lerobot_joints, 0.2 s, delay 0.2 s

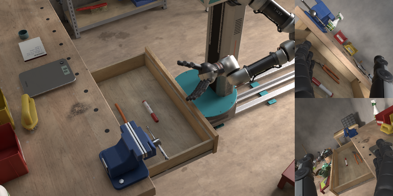R joints 51 29 -20 95 112 -69 73, 657 -112 417, 10 99 -7, 91 -12 -40, 126, tips 0 -75 145, 23 74 147, 0 74 147, -23 74 147. L joints -53 42 16 121 -109 -35 -74, 399 452 208, 97 12 19, -5 -71 70, 126, tips 0 76 145, 23 -74 147, 0 -74 147, -23 -73 147. Torso joints 655. Base. Camera 955 1357 1255, -26 -63 -73, -89 45 -6
{"right_j1.pos": 51.4, "right_j2.pos": 29.3, "right_j3.pos": -20.0, "right_j4.pos": 95.0, "right_j5.pos": 112.1, "right_j6.pos": -69.2, "right_j7.pos": 72.5, "right_grip.pos": 100, "right_thumb_x.pos": 0.0, "right_thumb_y.pos": -75.3, "right_thumb_z.pos": 145.1, "right_index_x.pos": 23.0, "right_index_y.pos": 73.6, "right_index_z.pos": 146.7, "right_middle_x.pos": 0.0, "right_middle_y.pos": 73.6, "right_middle_z.pos": 146.7, "right_ring_x.pos": -23.0, "right_ring_y.pos": 73.6, "right_ring_z.pos": 146.7, "left_j1.pos": -53.3, "left_j2.pos": 41.7, "left_j3.pos": 16.0, "left_j4.pos": 121.3, "left_j5.pos": -109.3, "left_j6.pos": -35.1, "left_j7.pos": -74.1, "left_grip.pos": 100, "left_thumb_x.pos": 0.0, "left_thumb_y.pos": 76.4, "left_thumb_z.pos": 145.2, "left_index_x.pos": 23.0, "left_index_y.pos": -74.2, "left_index_z.pos": 146.9, "left_middle_x.pos": 0.0, "left_middle_y.pos": -73.7, "left_middle_z.pos": 146.9, "left_ring_x.pos": -23.0, "left_ring_y.pos": -73.5, "left_ring_z.pos": 147.3, "t1.pos": 654.9, "forward.pos": 0.0, "left.pos": 0.0, "turn_left.pos": 0.0}

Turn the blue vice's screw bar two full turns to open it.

{"right_j1.pos": 51.4, "right_j2.pos": 29.3, "right_j3.pos": -20.0, "right_j4.pos": 95.0, "right_j5.pos": 112.1, "right_j6.pos": -69.2, "right_j7.pos": 72.5, "right_grip.pos": 100, "right_thumb_x.pos": 0.0, "right_thumb_y.pos": -75.3, "right_thumb_z.pos": 145.1, "right_index_x.pos": 23.0, "right_index_y.pos": 73.6, "right_index_z.pos": 146.8, "right_middle_x.pos": 0.0, "right_middle_y.pos": 73.6, "right_middle_z.pos": 146.8, "right_ring_x.pos": -23.0, "right_ring_y.pos": 73.6, "right_ring_z.pos": 146.8, "left_j1.pos": -54.4, "left_j2.pos": 52.5, "left_j3.pos": 30.1, "left_j4.pos": 114.9, "left_j5.pos": -98.8, "left_j6.pos": -15.8, "left_j7.pos": -83.4, "left_grip.pos": 100, "left_thumb_x.pos": 0.0, "left_thumb_y.pos": 75.5, "left_thumb_z.pos": 145.2, "left_index_x.pos": 23.0, "left_index_y.pos": -74.1, "left_index_z.pos": 147.0, "left_middle_x.pos": 0.0, "left_middle_y.pos": -73.6, "left_middle_z.pos": 146.9, "left_ring_x.pos": -23.0, "left_ring_y.pos": -74.5, "left_ring_z.pos": 147.7, "t1.pos": 654.8, "forward.pos": 0.1, "left.pos": 0.1, "turn_left.pos": 0.0}
